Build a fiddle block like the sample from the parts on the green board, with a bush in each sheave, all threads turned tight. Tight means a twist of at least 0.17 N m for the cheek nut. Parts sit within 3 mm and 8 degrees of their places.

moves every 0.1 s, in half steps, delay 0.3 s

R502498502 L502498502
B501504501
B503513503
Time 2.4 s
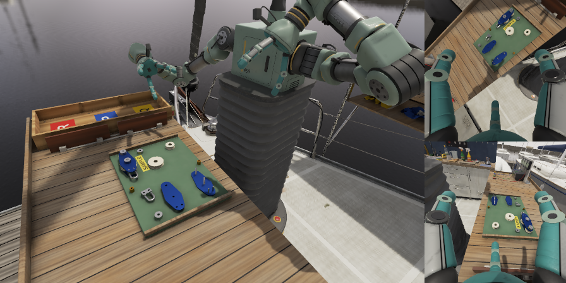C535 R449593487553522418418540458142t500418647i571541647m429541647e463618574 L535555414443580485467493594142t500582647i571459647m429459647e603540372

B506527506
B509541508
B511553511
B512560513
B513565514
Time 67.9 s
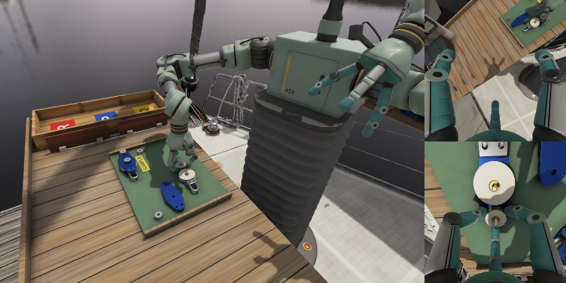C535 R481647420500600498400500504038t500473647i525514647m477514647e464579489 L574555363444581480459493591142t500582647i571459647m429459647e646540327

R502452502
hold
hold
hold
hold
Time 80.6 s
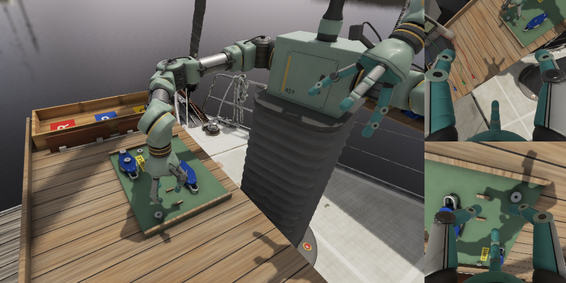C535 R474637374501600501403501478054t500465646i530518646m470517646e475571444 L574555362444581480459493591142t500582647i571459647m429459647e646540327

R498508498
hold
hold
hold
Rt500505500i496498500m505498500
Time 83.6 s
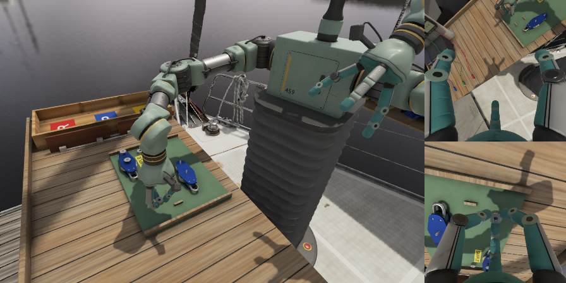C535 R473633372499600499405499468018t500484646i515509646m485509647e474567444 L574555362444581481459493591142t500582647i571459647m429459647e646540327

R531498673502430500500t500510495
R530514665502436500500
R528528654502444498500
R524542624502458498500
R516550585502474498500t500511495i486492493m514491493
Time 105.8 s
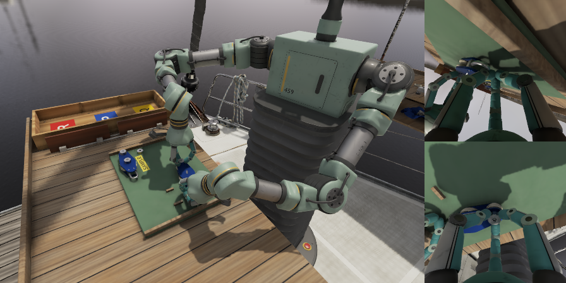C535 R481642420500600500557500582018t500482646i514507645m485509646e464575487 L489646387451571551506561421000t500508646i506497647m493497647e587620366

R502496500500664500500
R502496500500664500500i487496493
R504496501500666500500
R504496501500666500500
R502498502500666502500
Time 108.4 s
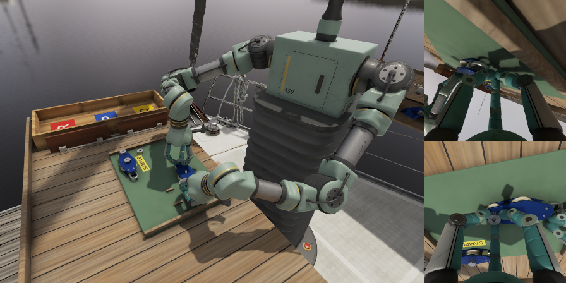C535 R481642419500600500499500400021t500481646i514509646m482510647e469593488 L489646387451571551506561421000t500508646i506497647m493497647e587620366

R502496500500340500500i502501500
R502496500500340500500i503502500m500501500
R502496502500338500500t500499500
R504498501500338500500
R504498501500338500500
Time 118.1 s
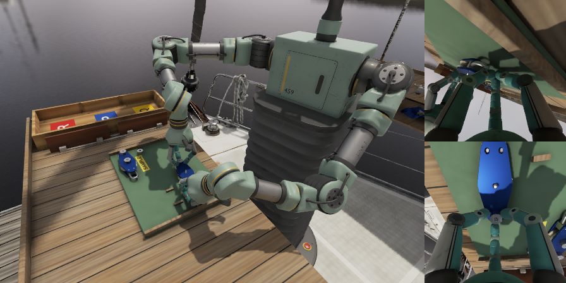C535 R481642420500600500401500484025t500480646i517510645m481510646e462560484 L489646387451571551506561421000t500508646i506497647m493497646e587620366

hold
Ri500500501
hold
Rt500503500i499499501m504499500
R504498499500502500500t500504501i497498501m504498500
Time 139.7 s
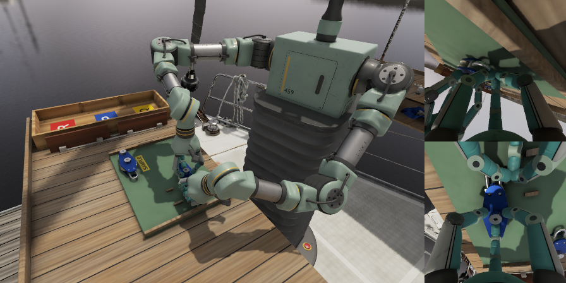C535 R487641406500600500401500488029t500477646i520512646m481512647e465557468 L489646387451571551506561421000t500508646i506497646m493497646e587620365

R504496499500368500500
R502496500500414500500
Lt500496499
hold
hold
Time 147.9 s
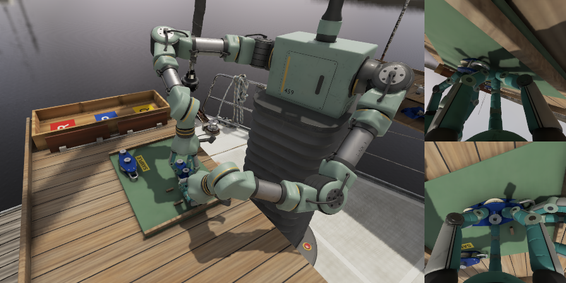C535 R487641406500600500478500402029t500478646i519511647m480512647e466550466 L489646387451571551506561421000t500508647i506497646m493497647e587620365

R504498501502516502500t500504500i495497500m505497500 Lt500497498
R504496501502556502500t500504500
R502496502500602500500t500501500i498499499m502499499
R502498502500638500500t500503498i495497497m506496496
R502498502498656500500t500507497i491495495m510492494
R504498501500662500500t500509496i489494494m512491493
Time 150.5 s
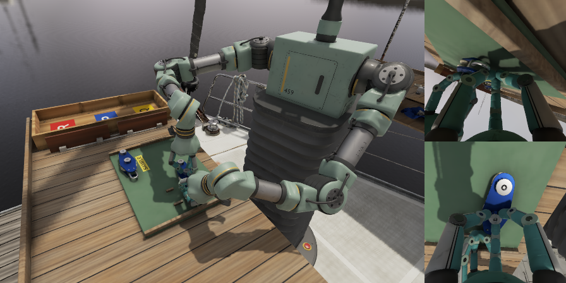C535 R487642406500600500600500496018t500483645i515507646m485510646e466580473 L489646387451571551506561421000t500509646i506497646m493498646e587620365

R504496501500666502500
R502496502500666502500
R502498502500658500500
R502496502500618500500
Rt500508496i487498494m512490493
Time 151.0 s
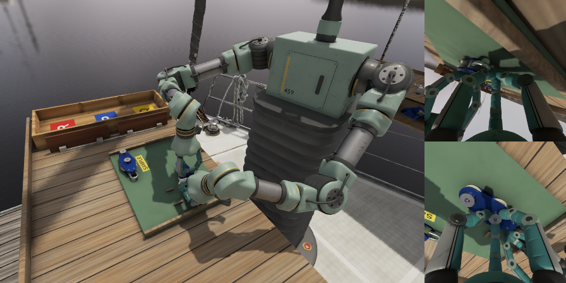C535 R487642406499600500542500409018t500483645i514508645m484509646e468589474 L489646387451571551506561421000t500509646i506498646m493498646e587620365

Rt500506498i489499496m509492495
Rm510492495
R502496500t500506497 Li497503498
hold
R502498500500498500500t500505498i492498497m508494496
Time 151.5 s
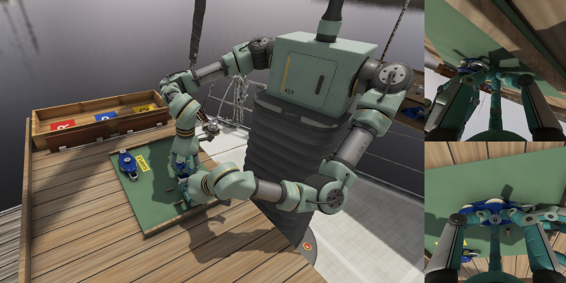C535 R487642406500600500492500400019t500483645i514509646m484509646e470593473 L489646387451571551507561421000t500509646i506498646m493498646e587620365

R502498500500484500500t500502500i497499499m503498499
R502496500500462500500t500499500i501500500m499500500
R502496500500422500500t500498500i502501500m498501500
R502498500500386500500t500497500i503502500m498502500
R502498500500358500500
R502498502500344500500t500499500
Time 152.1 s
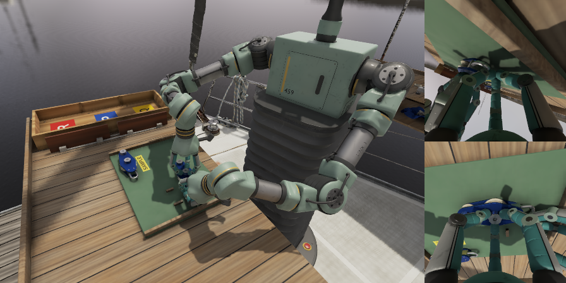C535 R487642406500600500502500400022t500481646i515509646m482509647e470592473 L489646387451571551506561421000t500509646i506498646m493498646e587620365

R502496502500340500500i501501500m499501500
R502496502500338500500t500499500i502501500
R504496499500338500500
R504496499500336500500
R504496499500336500500t500499501
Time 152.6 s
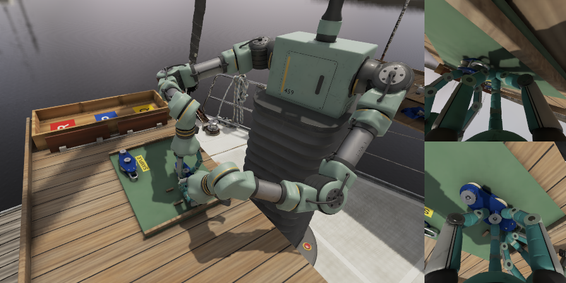C535 R487642406500600500581500442027t500479646i518511646m481511647e467583474 L489646387451571551506561421000t500509646i506498646m493498646e587620365

R502498502500338500500
R502498502500338500500
R502498502500338500500
R502496500500336500500
R502496500500336500500
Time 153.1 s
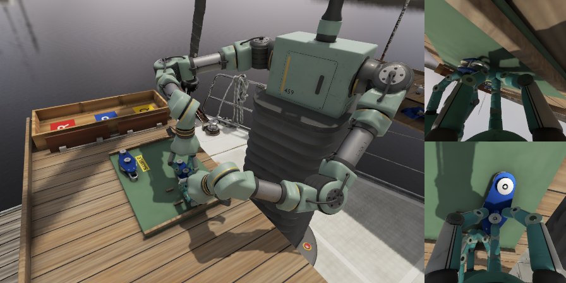C535 R487642406500600500590500544029t500477647i519512646m480511647e465575473 L489646387451571551506561421000t500509646i506498646m493498646e587620365

R504496499500336500500
R504496499500338500500
R504496499500338500500
R502496500500338500500
R502498500500338500500
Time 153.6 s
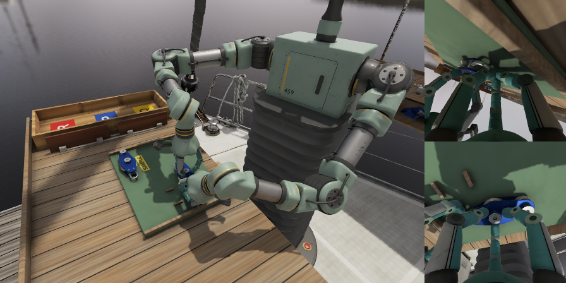C535 R487642406500600500504500600029t500477647i519512646m480511647e464567471 L489646387451571551506561421000t500509646i506498646m493498646e587620365

R502498502500336500500
R502498502500336500500
R502496502500336500500
R504496501500338500500
R504496499500338500500
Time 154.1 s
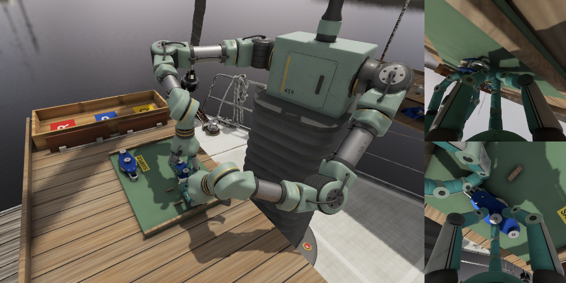C535 R487642406500600500414500552029t500477647i519512646m480511647e464560469 L489646387451571551507561421000t500509646i506498646m493498646e587620365

R504496499500338500500
R502496500500336500500
R502498502500336500500
R502498502500344500500
R504498501500384500500
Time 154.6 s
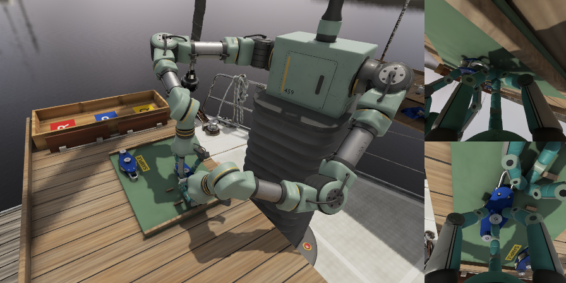C535 R487642406500600500414500449029t500477647i519512646m480511647e465554467 L489646387451571551506561421000t500509646i506498646m493498646e587620365

hold
hold
R502496500
hold
hold
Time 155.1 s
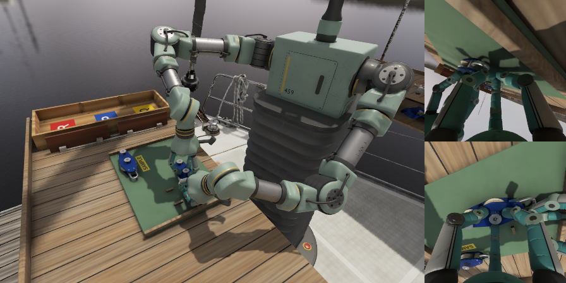C535 R487642406500600500478500403029t500477647i519512646m480511647e466550465 L489646387451571551506561421000t500509646i506498646m493498646e587620365

R502496500500504500500t500505500i497498501m504498500
R504498499500516500500t500506500m505497500 Li497502498
R504498499500556500500i496497500
R504498501500602500500t500502499i498499499m502499499
R502498502500638500500t500506497i494496496m507496496
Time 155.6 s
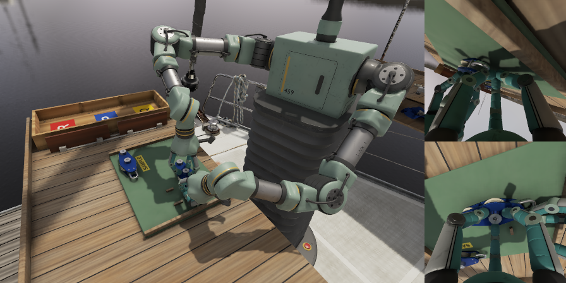C535 R487642406500600500478500403024t500481647i518511647m482510647e466550465 L489646387451571551506561421000t500509646i506498646m493498646e587620365

R502498502500656500500t500509495i490494494m511493493
R502496502500662502500t500510495i488494494m512491493 Li497503498
R504496499500666502500t500512494i486493493m513489492
R504496501500666502500
R504496499500668500500m513489492
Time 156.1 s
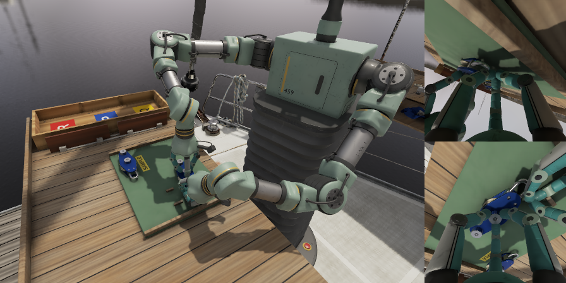C535 R487642406500600500414500449019t500483646i515509645m485510646e465555467 L489646387451571551507561421000t500509646i506497646m493498646e587620365

R502496502500666500500
R502496500500666500500m513489492
R502496500500666502500
R502494500500666502500
R504494501500666502500
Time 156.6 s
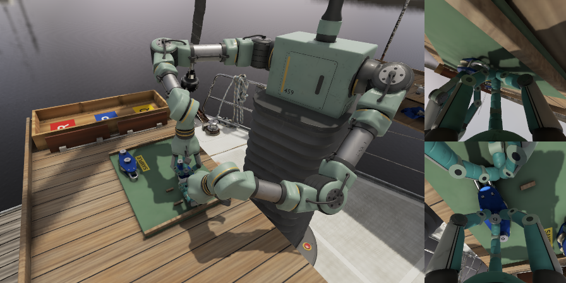C535 R487642406500600500415500553018t500483646i514509645m485510646e464561469 L489646387451571551506561421000t500509646i506498646m493498646e587620365

R504496501498666500500
R504496501498666500500
R502496500500666500500i488492493m513488491
R502494500500666500500
R502494500500666500500
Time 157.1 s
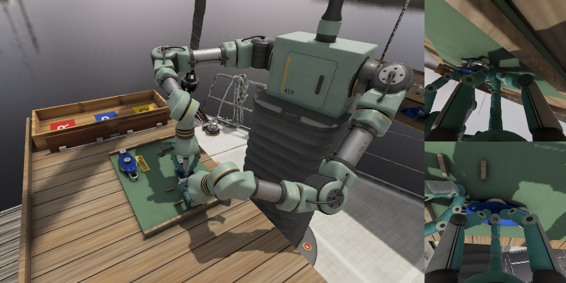C535 R487642406500600500508500600018t500483646i514509645m485510646e464569472 L489646387451571551507561421000t500509646i506498646m493498646e587620365

R502496500500668502500
R504496499500668500500
R504496499500666500500
R504494499500666500500
R502494500500666500500t500512494m512487492
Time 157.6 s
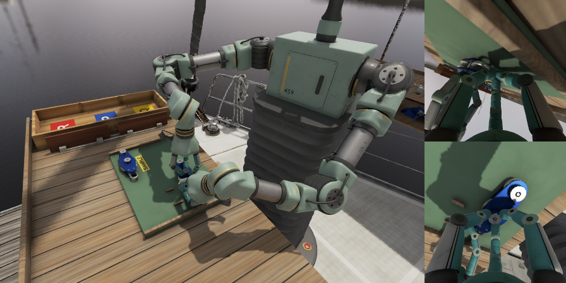C535 R487642406500600500587500549018t500483646i514509645m485509646e465575473 L489646387451571551506561421000t500509646i506498646m493498646e587620365

R502496500500666500500t500511495i489494495m511488493
R502496500500666500500t500512494i488493494m512487492
R502496502500666500500t500511495i490494495m511488493
R502494502500666500500t500510495i491494495m509489493
R502494502500658500500t500509496i493495497m508491495
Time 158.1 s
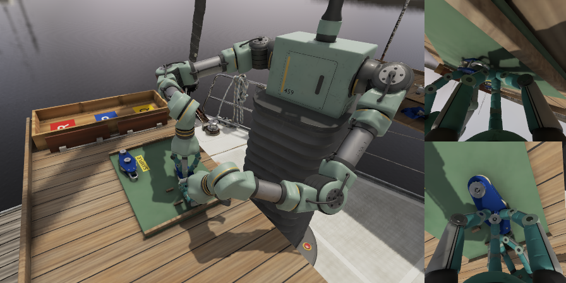C535 R487642406500600500577500436018t500483646i514509646m485509646e467585474 L489646387451571551507561421000t500509646i506498646m493498646e587620365

R504496501500618500500i493495496m509490494
R504496501500570500500
hold
Rt500510495
hold
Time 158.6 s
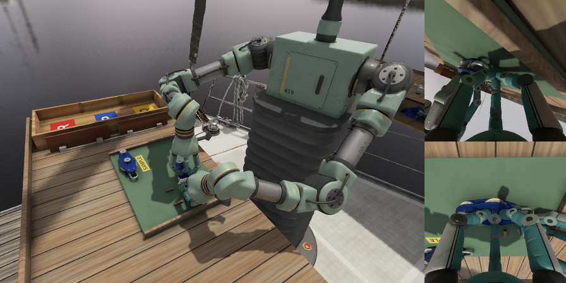C535 R487642406500600500496500400019t500482646i514509646m484508646e470593474 L489646387451571551507561421000t500509646i506498646m493498646e587620365

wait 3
R504494499
hold
hold
R502494502500496502500t500505498i497497498m505495497
R502494502500484502500t500501500i500500501m500501500
R502494502500446502500t500499500i501501500m499501500
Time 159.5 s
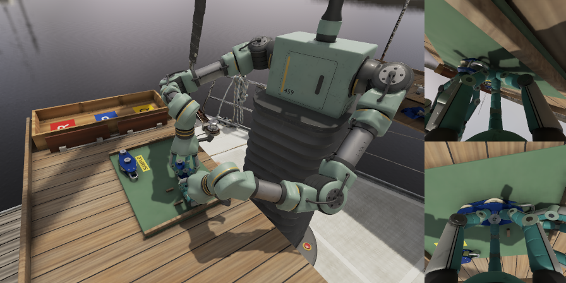C535 R487642406500600500492500400019t500482646i514509646m484508646e470593474 L489646387451571551507561421000t500509646i506498646m493498646e587620365

R502494502500404500500t500497500i502501500m498501500
R502496500500370500500i502501499 Li496503498
R502496500500352500500m498501500
R502496500500346500500
R504496501500344500500t500499500i502500500m499501500
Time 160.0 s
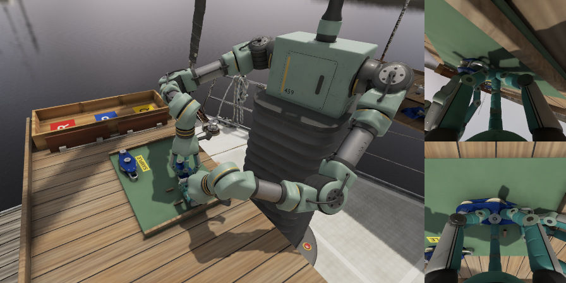C535 R487642406500600500521500402024t500480647i516510646m482509646e469589474 L489646387451571551506561421000t500509646i506498646m493498646e587620365

R504496501500342500500i502501501
R504498501500342500500
R502498502500342500500m499501500
R502498502500342500500i501500500
R502496500500344500500i501500500
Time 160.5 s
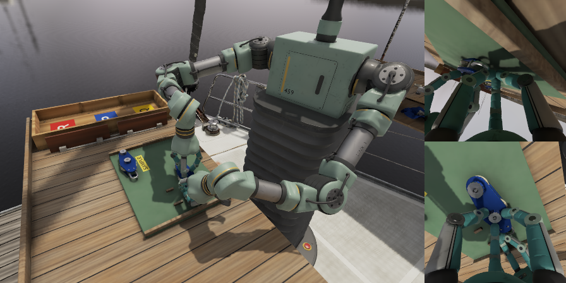C535 R487641406500600500594500467027t500478647i518511646m481510646e466581474 L489646387451571551506561421000t500509646i506498646m493498646e587620365

R502496500500344502500
R504496499500344502500
R504496501500342502500
R504496501500342500500
R502496502500342500500
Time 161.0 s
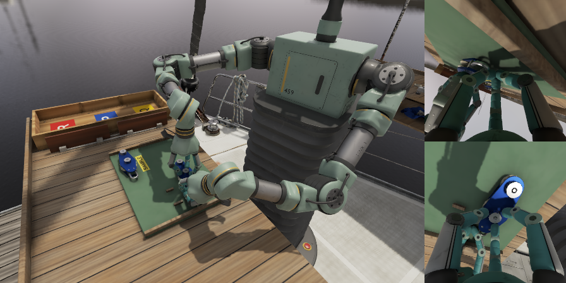C535 R487642406500600500577500564029t500478647i519511646m480511646e465573472 L489646387451571551506561421000t500509646i506498646m493498646e587620365

R502496500500342500500
R502496500500342500500
R504498499500342500500
R504498499500342500500
R504496499500344502500
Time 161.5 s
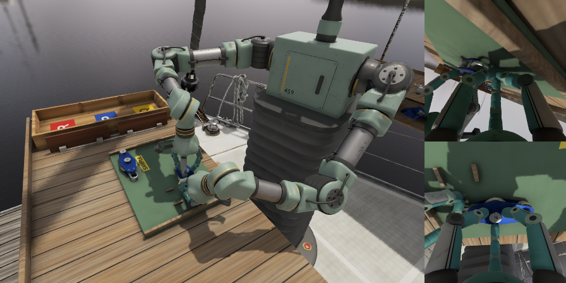C535 R487641406500600500484500599029t500478647i520511646m480511646e464565471 L489646387451571551506561421000t500509646i506498646m493498646e587620365

R502496502500344502500
R502496502500344502500
R502496502500342500500
R502498500502342500500
R504498499502350500500
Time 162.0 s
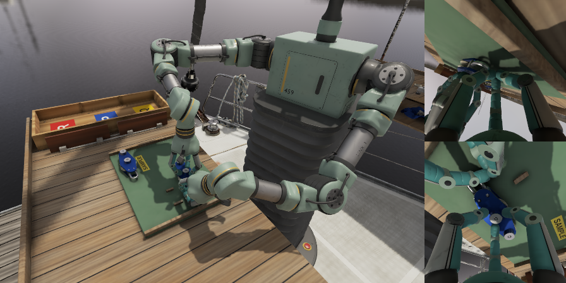C535 R487641406499600500407500536029t500478647i520511646m480511646e464559469 L489646387451571551506561421000t500509646i506498646m493498646e587620365

R502498500500388500500
R502496502500434500500
R502496502
hold
hold
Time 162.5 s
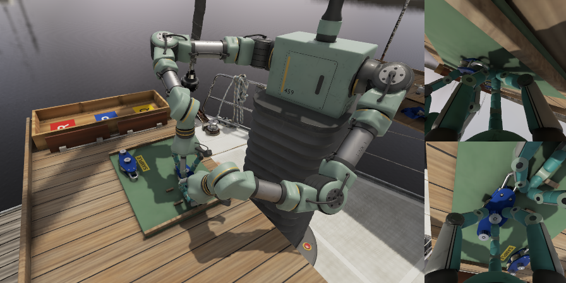C535 R487642406500600500413500451029t500478647i520511646m480511646e465554467 L489646387451571551506561421000t500509646i506498646m493498646e587620365

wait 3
R504498499
hold
hold
R502498500500502500500t500505500i496498500m504498500
R502498500500504500500
R502498500500508500500t500505500i496498500
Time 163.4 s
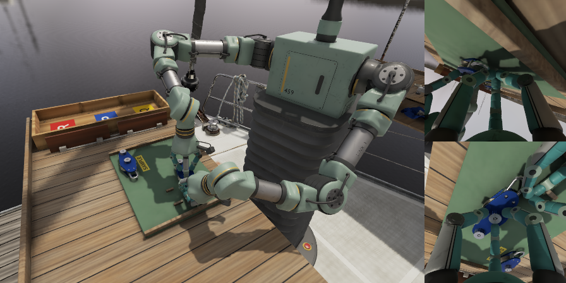C535 R487642406500600500420500440029t500478647i520511646m480511646e465553467 L489646387451571551506561421000t500509646i506498646m493498646e587620365

R504498499500512500500t500501500i496498500m500501500
R504498499500522500500i496498500
R502498500500536500500t500512495i487492493m514492493
R502498502500560500500t500521489i478487485m526485484
R502496502500584500500t500519490i480489486m523486486
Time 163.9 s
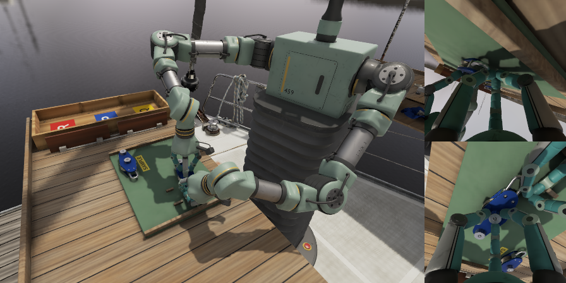C535 R487642406500600500417500445022t500481647i515509647m482511647e465554467 L489646387451571551506561421000t500509646i506498646m493498646e587620365

R502496502500602502500t500520489i479488485m523485485
R504496501500610502500t500519490i479488486m521484486
R504496501500612502500i480488486
R504496499500612500500t500518490
R504496499500614500500
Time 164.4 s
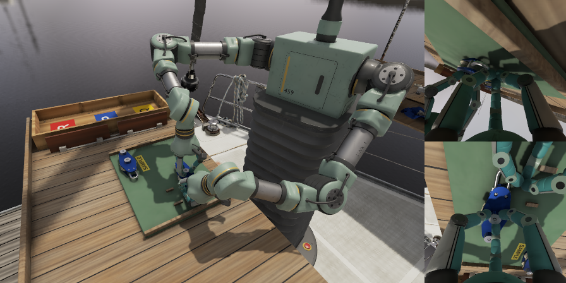C535 R487642406500600500401500486018t500483646i513508646m485510646e465556468 L489646387451571551507561421000t500509646i506498646m493498646e587620365

R502496500500614500500
R502496500500614500500
R502494500500614500500
R504496499500614502500
R504496499500614502500
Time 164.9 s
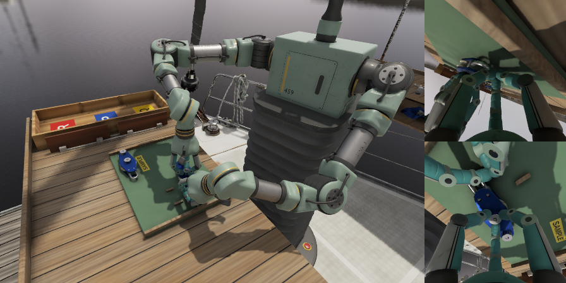C535 R487642406500600500422500563018t500483646i513508645m484510646e464562469 L489646387451571551506561421000t500509646i506498646m493498646e587620365

R504496499500614502500t500519490m521483486
R504494499498614500500
R502496500500614500500
R502496502500610500500
R502496500500600502500
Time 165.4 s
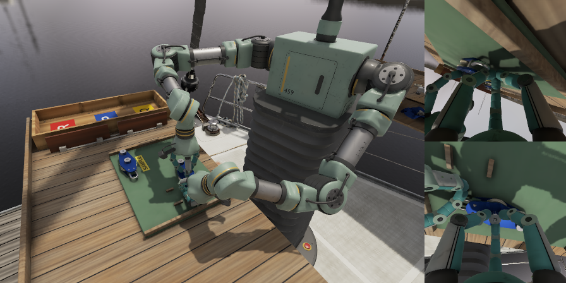C535 R487642406500600500486500599018t500484646i513508646m484510646e464567471 L489646387451571551506561421000t500509646i506498646m493498646e587620365

R502494500500586502500
R504496499500576502500
R504496499500570500500
R504496499500568500500t500519489i478488485m522482484
R502496502500566500500t500522487i475487482m525481481
